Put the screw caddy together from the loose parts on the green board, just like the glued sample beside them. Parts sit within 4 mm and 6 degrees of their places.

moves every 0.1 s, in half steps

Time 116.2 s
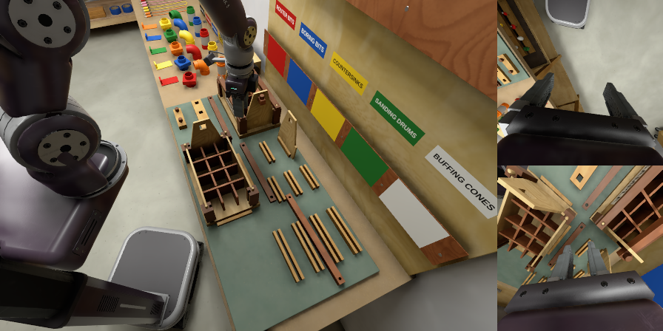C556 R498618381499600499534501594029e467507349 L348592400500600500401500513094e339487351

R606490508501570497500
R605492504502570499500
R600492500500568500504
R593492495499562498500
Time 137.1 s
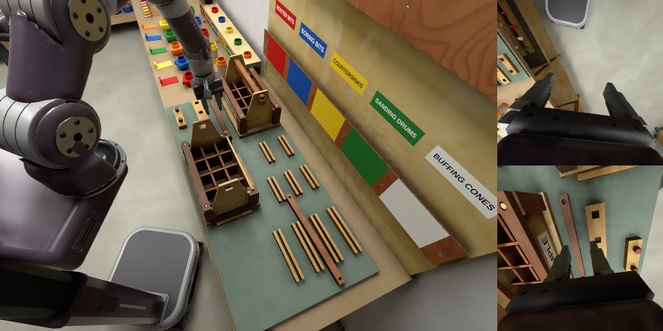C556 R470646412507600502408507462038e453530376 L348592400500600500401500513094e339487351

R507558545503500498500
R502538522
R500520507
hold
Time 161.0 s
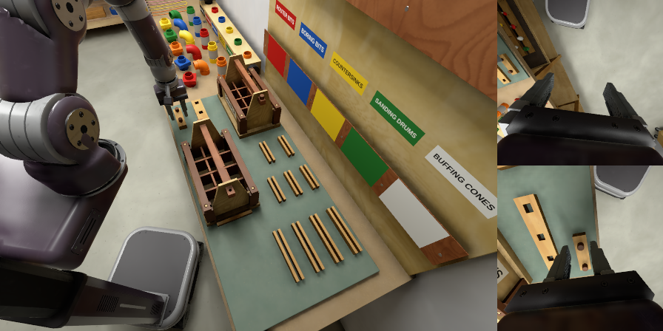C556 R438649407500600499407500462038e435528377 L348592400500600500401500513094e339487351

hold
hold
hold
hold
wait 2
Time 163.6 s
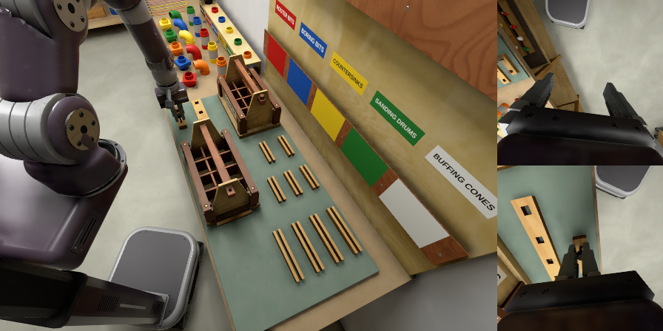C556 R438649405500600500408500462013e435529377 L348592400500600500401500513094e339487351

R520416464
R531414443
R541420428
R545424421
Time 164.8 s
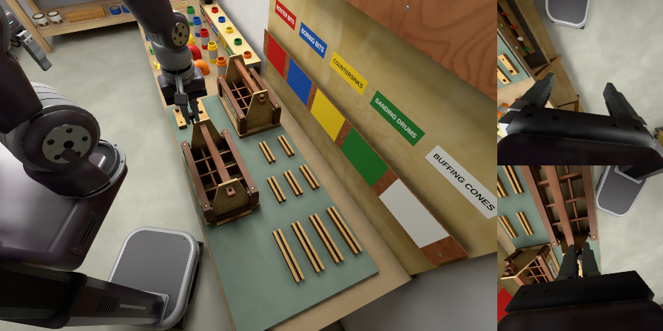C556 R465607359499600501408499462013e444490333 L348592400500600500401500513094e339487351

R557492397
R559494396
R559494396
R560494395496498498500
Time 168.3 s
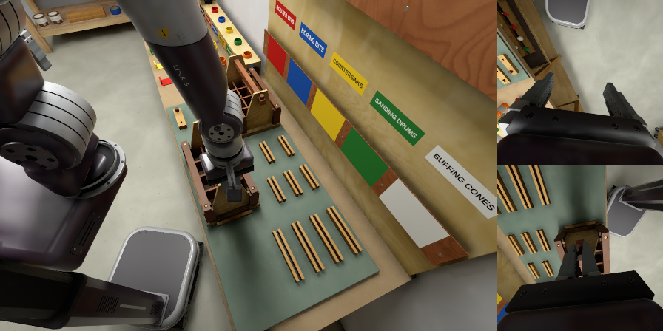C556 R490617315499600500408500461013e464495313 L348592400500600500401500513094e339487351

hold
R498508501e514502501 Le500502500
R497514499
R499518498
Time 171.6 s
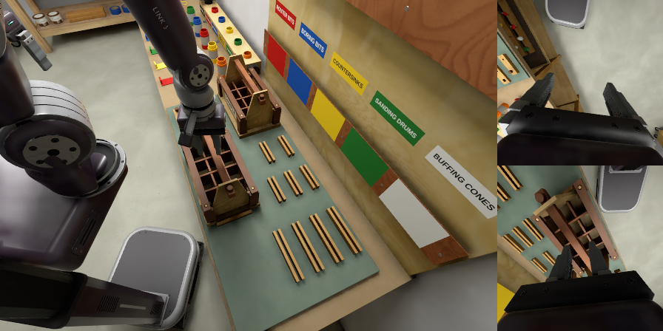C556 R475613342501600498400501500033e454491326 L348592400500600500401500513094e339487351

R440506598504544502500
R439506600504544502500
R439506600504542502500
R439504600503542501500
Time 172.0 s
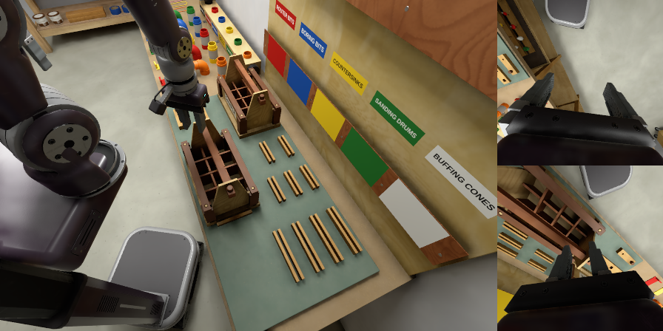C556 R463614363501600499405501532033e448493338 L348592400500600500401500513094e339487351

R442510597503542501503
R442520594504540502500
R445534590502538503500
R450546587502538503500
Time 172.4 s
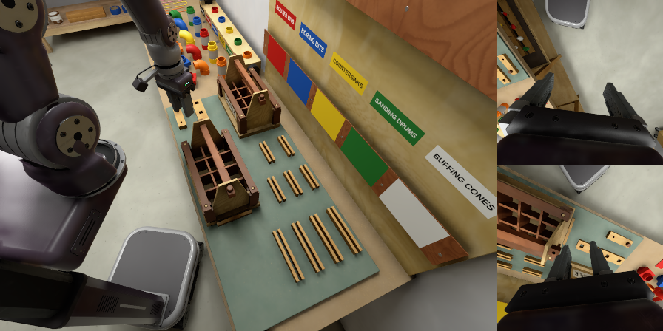C556 R452620383500600498418502558036e442499352 L348592400500600500401500513094e339487351

R449554585503538501500
R449556585503536501500
R449558585503536501500
R450556582504536502500
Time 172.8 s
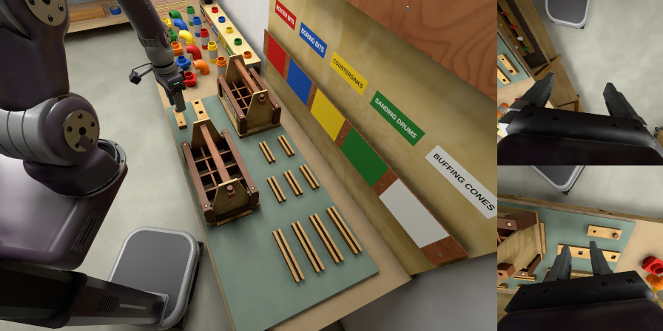C556 R441632401501600498437502577036e437512367 L348592400500600500401500513094e339487351

R450556582504536502500
R451556584503536501500
R456556574503532501500
R466552556503524501500
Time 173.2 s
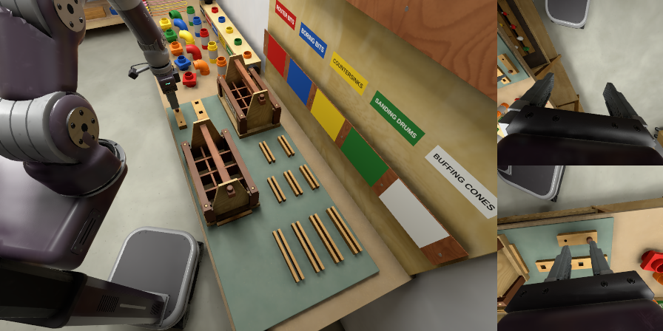C556 R432644418500600498457502590036e431527379 L348592400500600500401500513094e339487351

R479542534503516501500
R491528515
R498514504
R500504500
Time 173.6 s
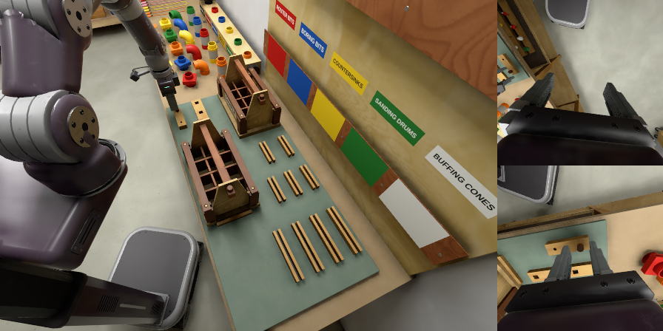C556 R430649421500600499462501592036e429534382 L348592400500600500401500513094e339487351

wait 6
R501498497
hold
hold
R501512497
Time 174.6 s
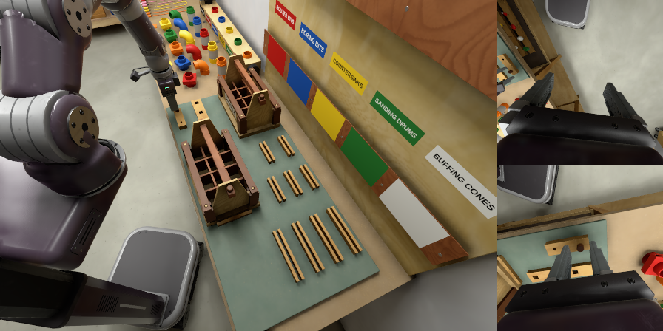C556 R430649421500600499462501592036e429534382 L348592400500600500401500513094e339487351

R502524496
R502526496
R501522497
R499514498
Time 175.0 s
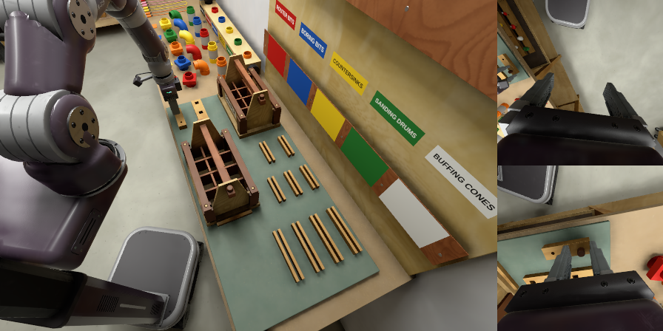C556 R430655421500600499462501592036e429539383 L348592400500600500401500513094e339487351

R499508498502500499470
hold
hold
hold
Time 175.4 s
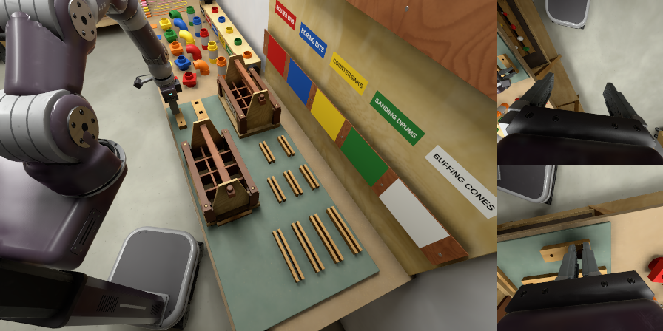C556 R430656421500600500462500592013e429540383 L348592400500600500401500513094e339487351

R502494499
R501474497
R501452497500502500500
R507438489500510500500
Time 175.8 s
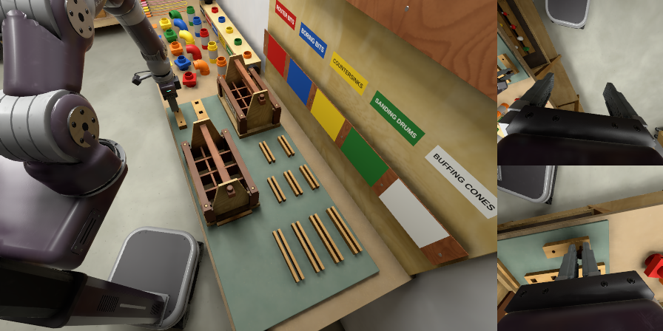C556 R430651421500600500462500593013e429535382 L348592400500600500401500513094e339487351

R516432476498522501500
R531434458498540501500
R543438443498554501500
R553440433497564499500
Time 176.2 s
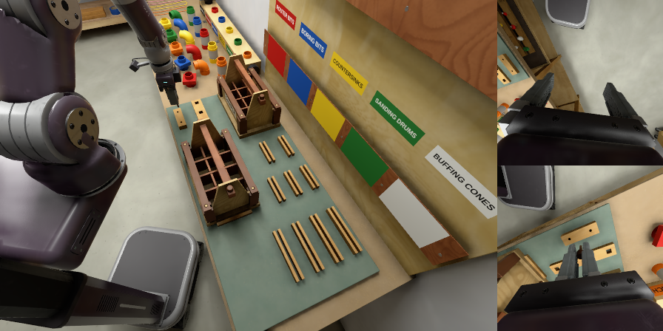C556 R436637413500600500488500599013e433521375 L348592400500600500401500513094e339487351

R557438428499570498500
R556436423499574498500
R556436423498574501500
R557436425498574501500
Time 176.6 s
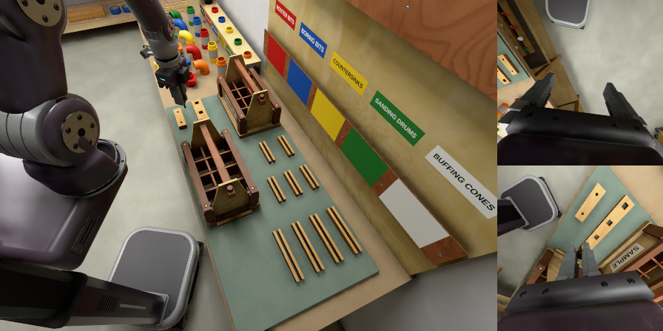C556 R448624398500600501539500592013e440507362 L348592400500600500401500513094e339487351

R557436425497574499500
R556438426497570499500
R552442431497566499500
R543454443497556499500
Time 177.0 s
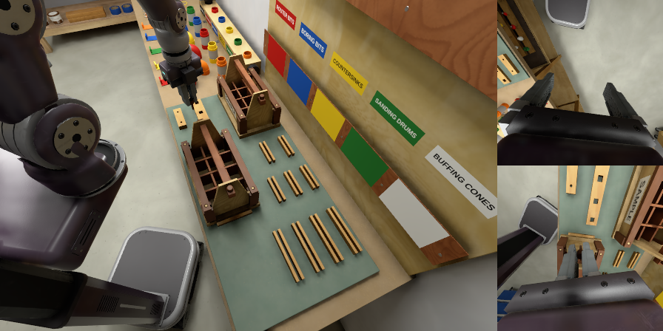C556 R460611383499600500580500561013e444496347 L348592400500600500401500513094e339487351

R535468453497544499500
R523498469499530498500
R514522480499518498500
R506528491
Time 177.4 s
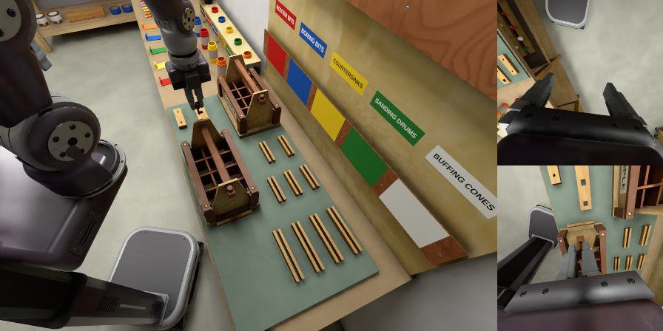C556 R465610376500600500592500540013e446494343 L348592400500600500401500513094e339487351

R502520496500502500500
R499510498
R498504497
hold
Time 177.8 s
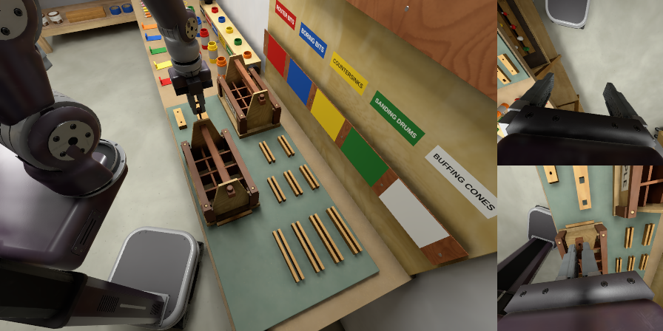C556 R465613376500600499592500539013e448496345 L348592400500600500401500513094e339487351

hold
hold
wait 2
R499504498
R498510497
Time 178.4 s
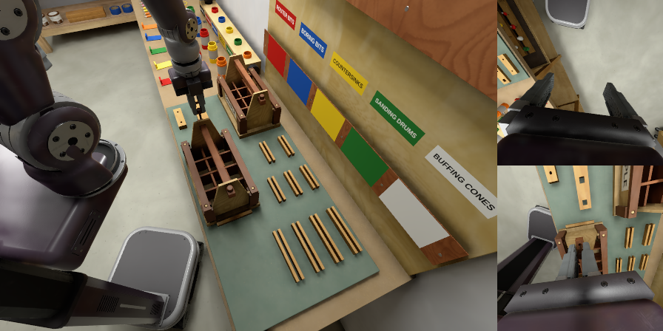C556 R465614376500600500592500539013e448496345 L348592400500600500401500513094e339487351

R500510496
R500508496
R499506498
R499506498
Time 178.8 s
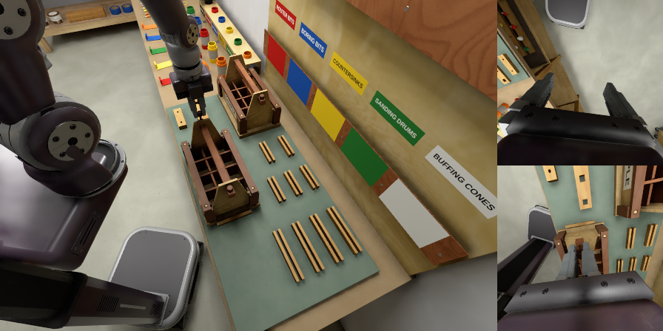C556 R465616375500600499592501539013e449497346 L348592400500600500401500513094e339487351

R499508498
R499510498
hold
hold
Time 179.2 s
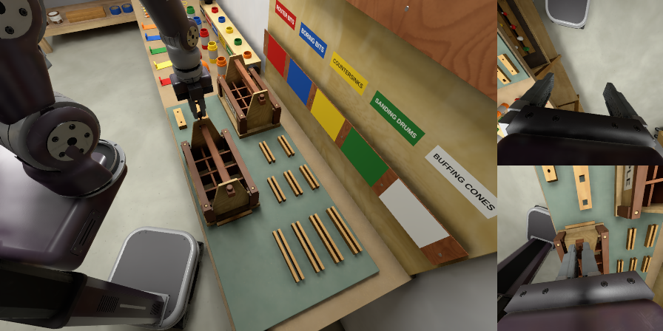C556 R465617376500600500592500539013e449498347 L348592400500600500401500513094e339487351

hold
R498508497
R498512497
R499516498
R501520497
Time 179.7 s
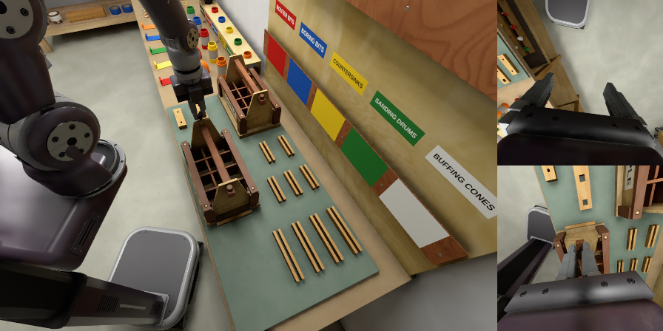C556 R465618376500600500592500539013e450499348 L348592400500600500401500513094e339487351

R501522497
R499522498
R499522498
R498520497
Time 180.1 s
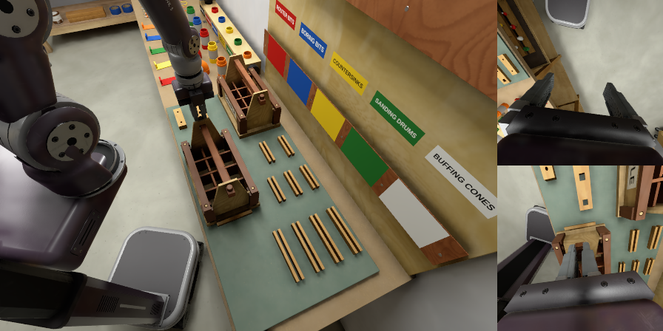C556 R465622376500600500592500539013e451501350 L348592400500600500401500513094e339487351

R498514497
hold
hold
hold
R500506496
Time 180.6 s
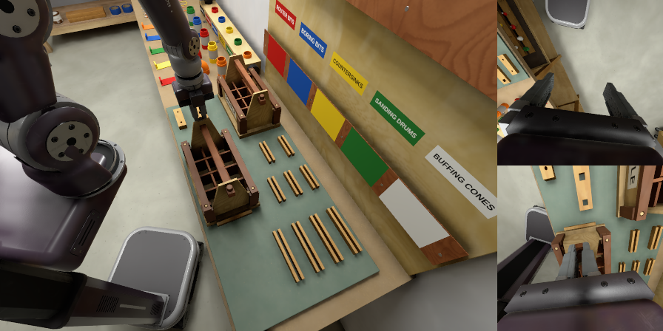C556 R465622376500600500592500539013e451502350 L348592400500600500401500513094e339487351

R500500496
R499498498
R499498498
hold
hold
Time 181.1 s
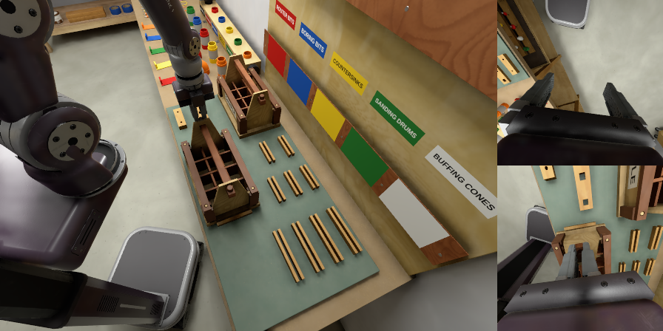C556 R465622375500600500592500539013e451501350 L348592400500600500401500513094e339487351

R499498498500500500517
hold
hold
hold
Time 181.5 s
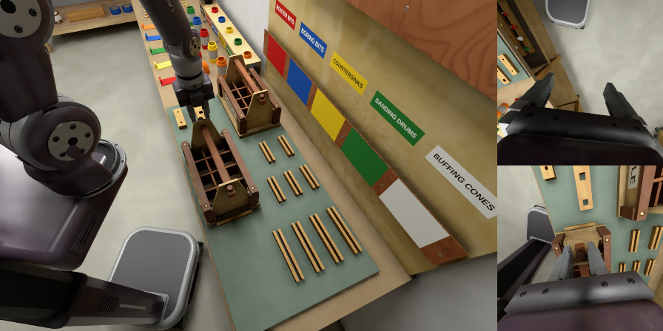C556 R465622376500600499592501539030e451501350 L348592400500600500401500513094e339487351

R499486498
R499468498
R498450497500500500504
R497438495
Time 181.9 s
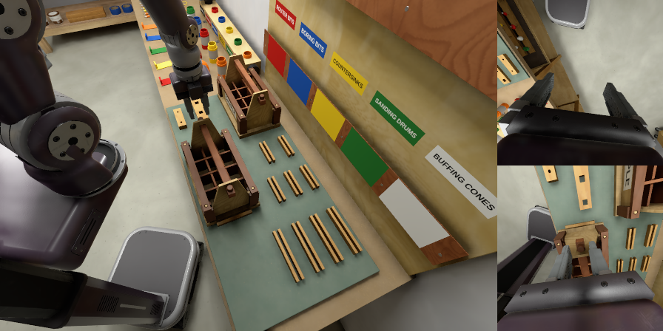C556 R465614375500600500592500539034e449497346 L348592400500600500401500513094e339487351

R493432488500500500522
R489428478
R485426472500500500525
R482424467
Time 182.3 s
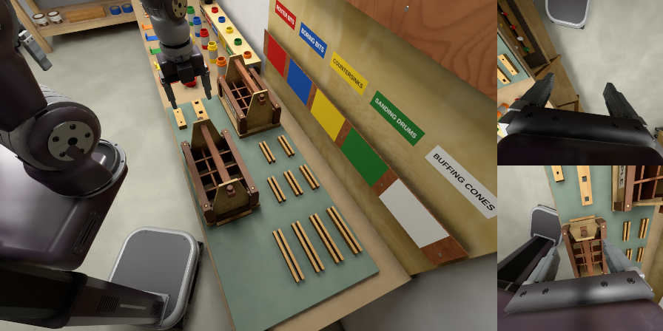C556 R463599371500600500592500539081e442489335 L348592400500600500401500513094e339487351

R481434469498500501512
R485448476
R491468485
R495486491
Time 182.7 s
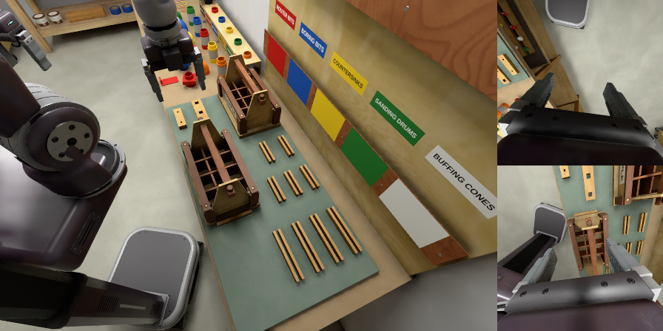C556 R460590367500600500592500539094e436484324 L348592400500600500401500513094e339487351

R499496498
hold
hold
hold
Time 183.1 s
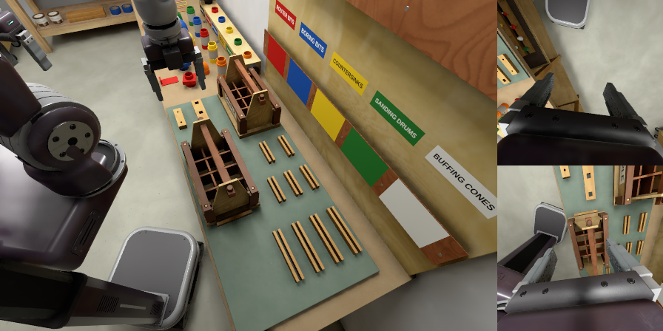C556 R460589367500600500592501539094e436484324 L348592400500600500401500513094e339487351

hold
hold
hold
hold
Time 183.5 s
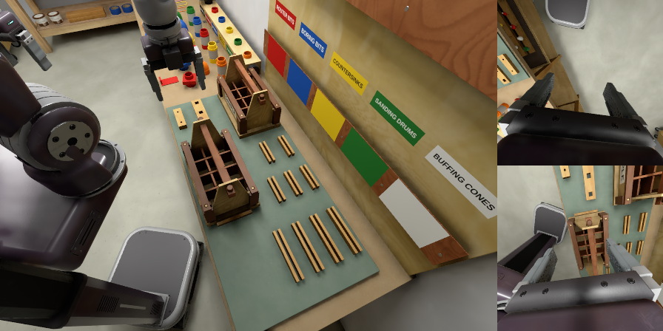C556 R460589367500600500592501539094e436484324 L348592400500600500401500513094e339487351

hold
hold
hold
hold
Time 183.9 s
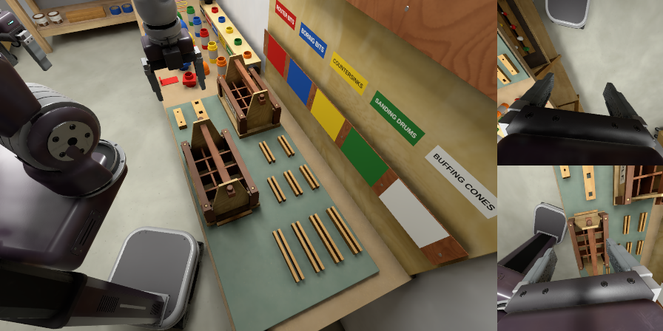C556 R460589367500600500592501539094e436484324 L348592400500600500401500513094e339487351

done
